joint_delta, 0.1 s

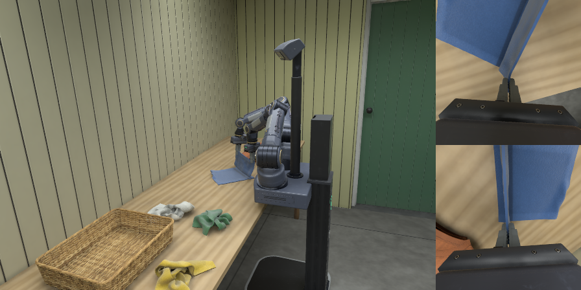R joints 68 46 61 98 -61 61 -126, 453 -393 924, 9 11 -99, 64 76 14, 3. L joints -85 78 -42 75 -142 -61 -166, 297 -258 923, 0 0 -100, -43 -90 0, 3. Torso joints 570. Base. Camera -323 1624 1612, 40 -87 -28, -91 -40 -5

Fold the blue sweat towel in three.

R527497500498505494479498 L496512506477500496509497 B500500500
